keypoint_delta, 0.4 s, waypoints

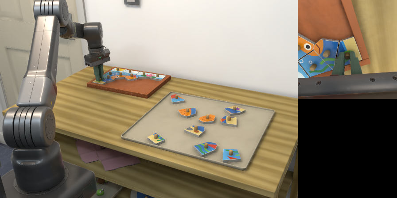R -265 646 1588, 0 100 0, -71 0 -70, 11. Base. Camera 683, -2 44 90, 100 5 0

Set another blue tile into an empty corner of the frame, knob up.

R500500500512500512488500488 B500500500
